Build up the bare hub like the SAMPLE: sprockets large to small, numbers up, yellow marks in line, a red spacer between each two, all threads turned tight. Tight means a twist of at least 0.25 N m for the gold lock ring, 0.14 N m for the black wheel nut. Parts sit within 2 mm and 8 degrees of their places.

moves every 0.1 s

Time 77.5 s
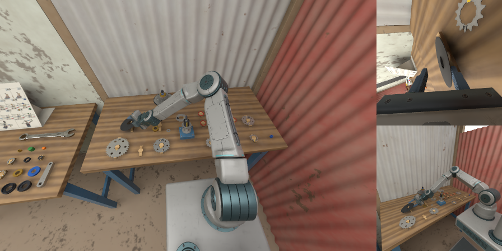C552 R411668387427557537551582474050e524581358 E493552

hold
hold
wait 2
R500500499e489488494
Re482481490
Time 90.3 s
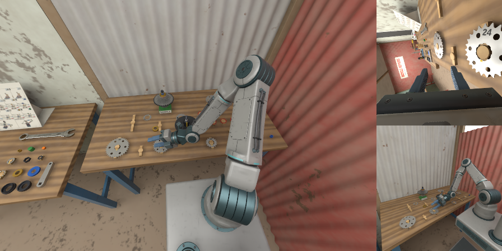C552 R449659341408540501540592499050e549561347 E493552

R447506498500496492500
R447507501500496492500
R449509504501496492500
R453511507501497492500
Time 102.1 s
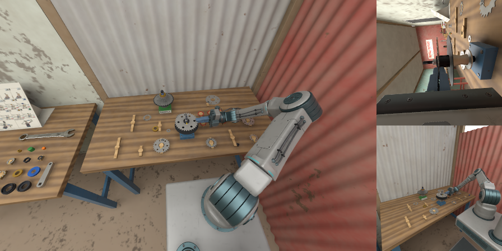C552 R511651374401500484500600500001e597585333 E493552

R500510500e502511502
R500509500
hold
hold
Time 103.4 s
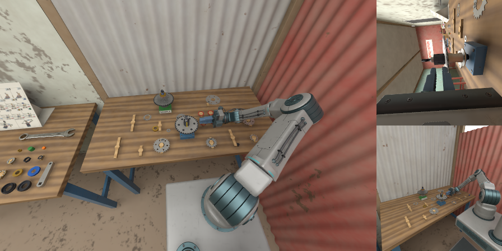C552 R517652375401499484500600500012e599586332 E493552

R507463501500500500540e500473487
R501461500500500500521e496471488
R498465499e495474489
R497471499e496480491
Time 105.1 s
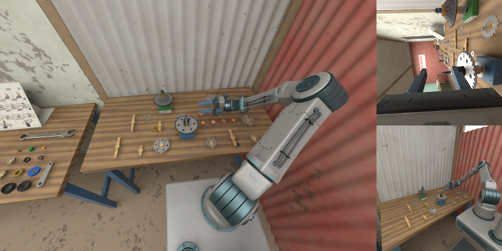C552 R515636385401515506515599504054e590562325 E493552

R504514528504520482500e475469494
R511515528504522478500e472467491
R520516526504523475500e469465487
R531516521503524472500e466464484
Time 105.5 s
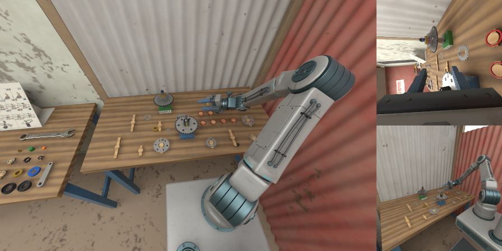C552 R519642396416542536545589500054e579549322 E493552

R542514515502525470500e464464481
R552511507500525468500e462465478
R560506497497525467500e461467475
R564501487495525466500e461470472
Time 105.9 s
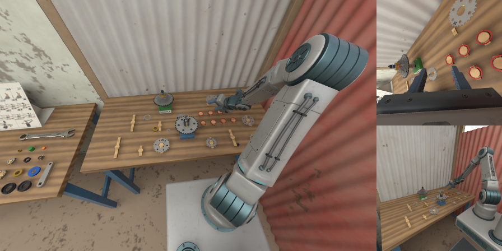C552 R540647399459570558576562479054e564535313 E493552

R564496479493522466500e462475473
R557493475490518469500e466481478
R545490477487513472500e471487485
R529491484485506476500e477493494
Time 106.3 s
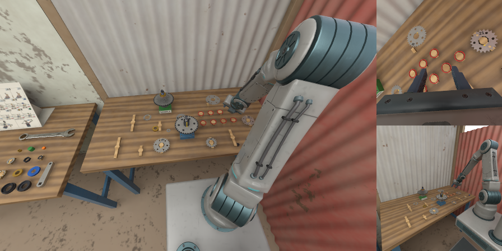C552 R564644390509585553585520452054e550526304 E493552

R511494491483499482500e482498504
R496496499483494488500e485501511
R485498504483490492500e486504515
R476500506484487496500e486506516
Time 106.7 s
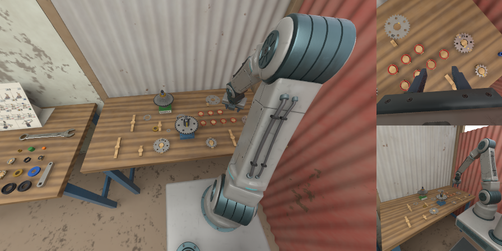C552 R564642388524592533590492456054e544526307 E493552

R469501506484486499500e486507517
R465501506485485501500e486507516
R463501505486484503500e487507515
R462500504488484505500e487506513
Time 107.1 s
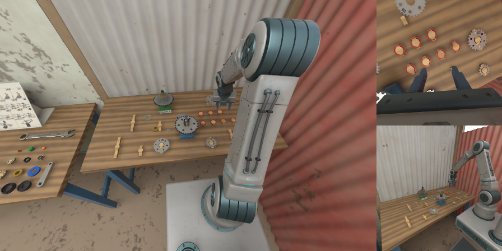C552 R550642390517597516597486479054e538529313 E493552

R462498503490485506500e487505511
R464498501491486506500e488505509
R467498501492487506500e489505508
R470498501494489505500e491504507
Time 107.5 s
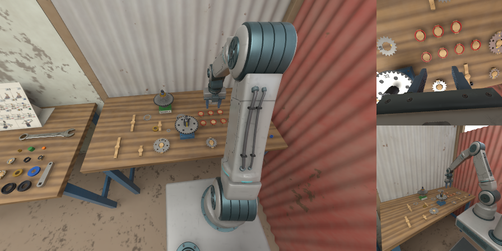C552 R535641391507600505600493501054e533531317 E493552

R475497500495491505500e492503505
R481497499496493504500e494502503
R488498500498495503500e496502502
R494500500499497502500
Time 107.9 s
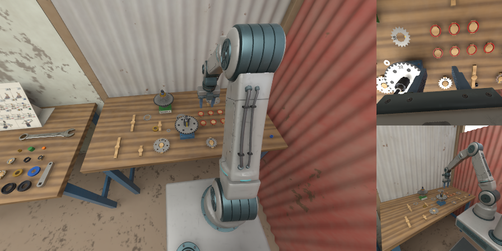C552 R527640391501600500599499512054e530532319 E493552

R498500500
hold
hold
R500512500
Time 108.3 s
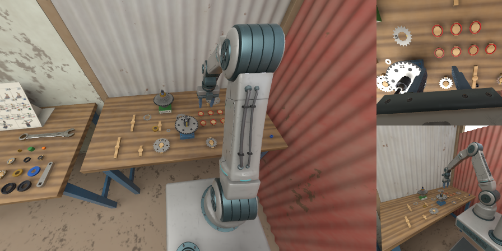C552 R526640391500600500599500513054e530532319 E493552

R500525500
R500539500
R500545500
R500547500
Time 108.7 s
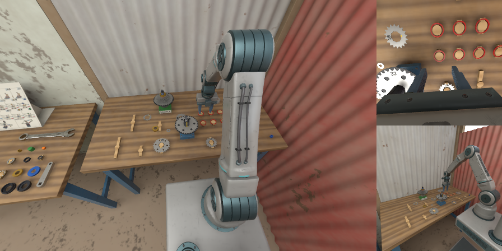C552 R526654391500600500599500513054e530537326 E493552

R500544500
R500538500
R500531500
R500523500
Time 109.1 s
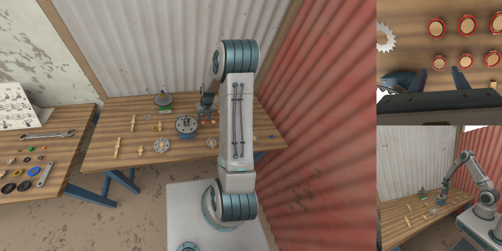C552 R526670391500600500599500513054e529545335 E493552

R500516500
R500508500
R500503500
hold
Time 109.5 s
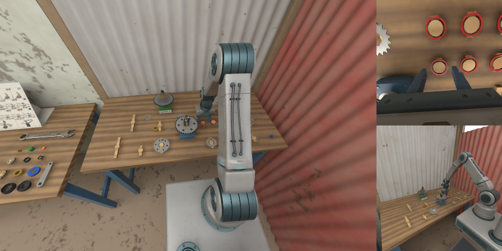C552 R526675392500600500599500513054e529547338 E493552

R500500500500501500500
hold
hold
R500505501
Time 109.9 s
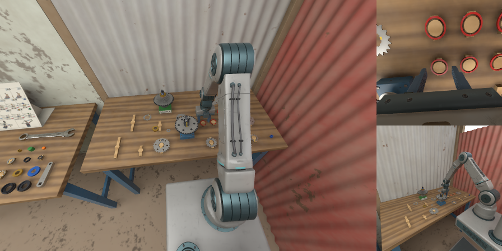C552 R526675392500600500599500512054e529547338 E493552

R500510502500499500500
R500511502
R500508501
R500505499
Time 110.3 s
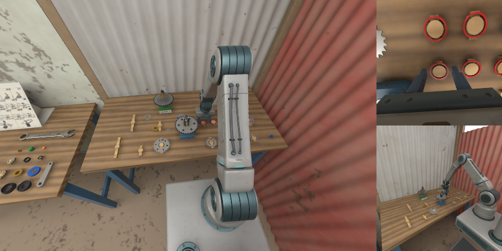C552 R526679392500600500599500513054e529550340 E493552

hold
hold
hold
R500499500500500500475
hold
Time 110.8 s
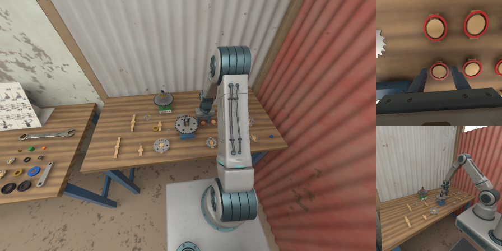C552 R526679392500600500599500513041e529550340 E493552

hold
hold
R500493500
R500480500
R499465499501500499500
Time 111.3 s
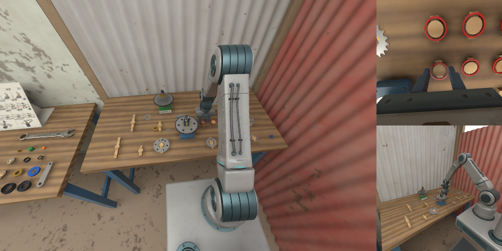C552 R526676392500600500599500513041e529548338 E493552

R496454497501500498500
R492449494500500498500
R488448491500500498500
R482450487500500497500
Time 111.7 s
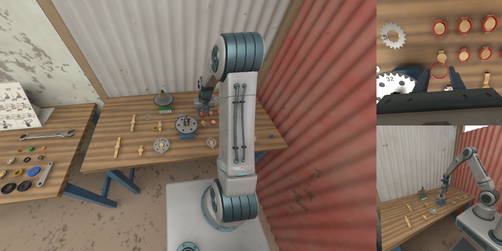C552 R523656390502600501599497512041e527537326 E493552

R476453483
R469459480500500498500
R465466477500500498500
R461476474500500497500
